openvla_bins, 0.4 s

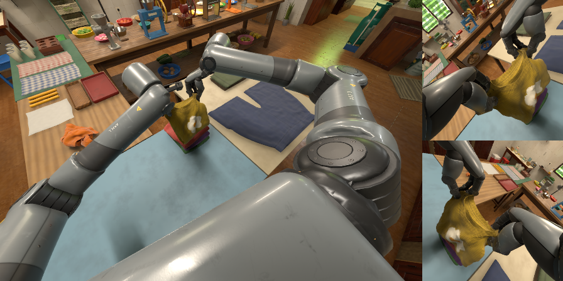R -64 -194 631, 7 65 75, -89 -30 35, 2, tips 17 43 121, 25 60 124, 6 62 124, -13 55 121. L -173 -114 582, 12 61 78, 32 72 -62, 2, tips 17 -42 121, 25 -61 125, 6 -60 124, -13 -55 121. Base. Camera 683, 0 -55 -83

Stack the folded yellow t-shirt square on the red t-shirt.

128 138 143 128 128 128 0 128 128 128 128 128 128 128 128 128 128 128 128 128 138 143 128 128 128 1 128 128 128 128 128 128 128 128 128 128 128 128 128 128 128
